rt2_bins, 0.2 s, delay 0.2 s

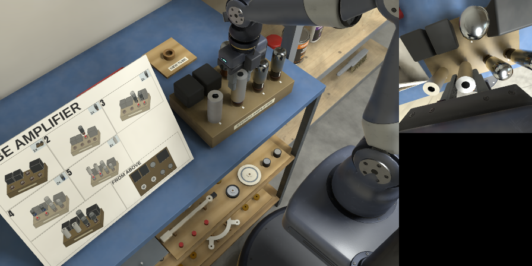R 437 27 138, -1 0 -100, -11 -99 0, 36. Base. Camera 22 586 910, 40 -40 -82, -71 -70 0

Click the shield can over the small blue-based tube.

0 127 128 119 128 128 128 209 128 128 128
